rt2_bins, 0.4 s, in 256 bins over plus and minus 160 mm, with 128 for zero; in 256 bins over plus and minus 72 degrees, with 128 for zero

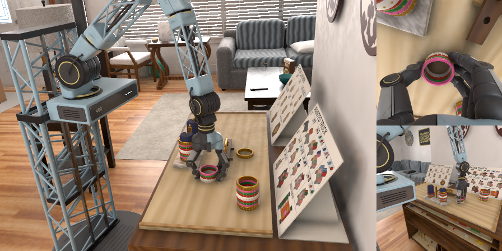R 606 -8 35, 1 0 -100, 89 46 1, 66, tips 0 -47 175, 30 29 178, 0 43 178, -30 31 178. Base. Camera 1045 -1046 723, -41 82 -40, 91 41 -7

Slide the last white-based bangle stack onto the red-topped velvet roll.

0 128 128 140 128 128 128 169 128 128 128 128 128 128 128 128 128 128 128 128 128 128 128
